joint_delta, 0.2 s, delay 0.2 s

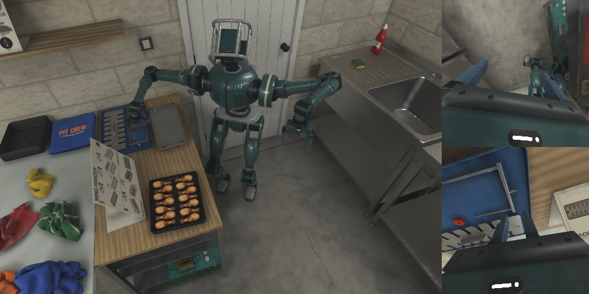R joints 111 98 -117 110 -113 74 -109, 379 -538 914, 25 -25 -94, 80 60 6, 30. L joints -1 111 16 110 115 -95 24, 351 411 1099, 0 0 -100, 0 -100 0, 110. Torso joints 379. Base. Camera 1244 399 1998, -63 -26 -73, -33 94 -6

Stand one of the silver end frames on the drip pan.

R512504485487493492495500 L500499499501499501501500 T501 B500500500
